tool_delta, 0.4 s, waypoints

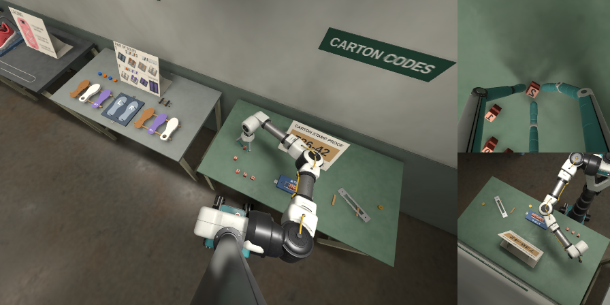R 117 1089 491, 0 100 0, 98 0 -19, 36, tips 0 -24 199, 21 12 199, -21 12 199. Base. Camera 1121, 0 93 38, 100 0 0

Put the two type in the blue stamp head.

R500500504500501500497t500503500i498499500m502499500 B500500500
